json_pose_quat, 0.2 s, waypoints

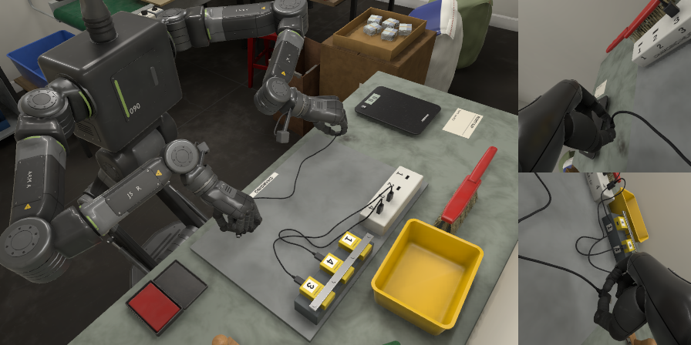R 469 -168 75, 16 -27 -95, 91 42 3, 2, tips 17 34 106, 18 58 108, 7 45 63, -10 42 57, -22 42 52. L 529 220 101, 14 46 -88, -90 -31 -31, 4, tips 14 -33 125, 16 -59 126, 7 -44 65, -10 -43 57, -21 -41 52. Base. Camera 830 -561 790, -42 57 -71, 85 52 -8
{"right": {"position": [0.469, -0.168, 0.075], "rotation": [0.141, 0.535, 0.830, -0.070], "gripper": 0.002, "thumb": [0.017, 0.034, 0.106], "index": [0.018, 0.058, 0.108], "middle": [0.007, 0.045, 0.063], "ring": [-0.010, 0.042, 0.057], "little": [-0.022, 0.042, 0.052]}, "left": {"position": [0.529, 0.220, 0.101], "rotation": [0.238, -0.807, 0.535, 0.069], "gripper": 0.004, "thumb": [0.014, -0.033, 0.125], "index": [0.016, -0.059, 0.126], "middle": [0.007, -0.044, 0.065], "ring": [-0.010, -0.043, 0.057], "little": [-0.021, -0.041, 0.052]}, "base": [0.000, 0.000, 0.000]}

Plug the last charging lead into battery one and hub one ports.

{"right": {"position": [0.507, -0.139, 0.076], "rotation": [0.146, 0.445, 0.882, -0.055], "gripper": 0.000, "thumb": [0.018, 0.042, 0.103], "index": [0.020, 0.051, 0.104], "ring": [-0.011, 0.042, 0.057], "little": [-0.022, 0.042, 0.051]}, "left": {"position": [0.573, 0.213, 0.109], "rotation": [0.189, -0.873, 0.449, -0.021], "gripper": 0.000, "thumb": [0.016, -0.044, 0.122], "index": [0.018, -0.048, 0.123], "middle": [0.007, -0.044, 0.064], "ring": [-0.011, -0.043, 0.057]}}
